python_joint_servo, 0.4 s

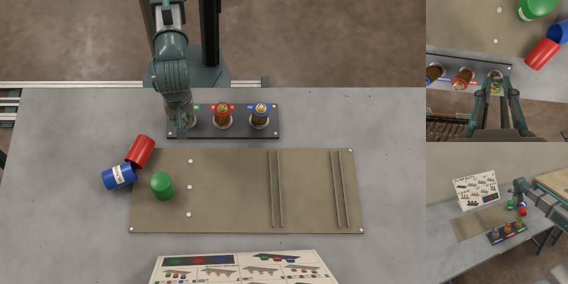R joints -6 94 69 68 1 -98 -4, 628 64 150, -6 0 -100, 17 -99 -1, 23. Torso joints 698. Base. Camera 1167 167 1167, -42 -2 -91, 0 100 -2
arm.servo_j([-0.106, 1.647, 0.069, 0.068, 0.009, -1.707, -0.066])
arm.gripper.move(0.023)
torso.move(0.698)
base.move(0.000, 0.000, 0.000)

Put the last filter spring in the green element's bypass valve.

arm.servo_j([-0.123, 1.613, 0.028, 0.027, 0.000, -1.618, -0.049])
arm.gripper.move(0.017)
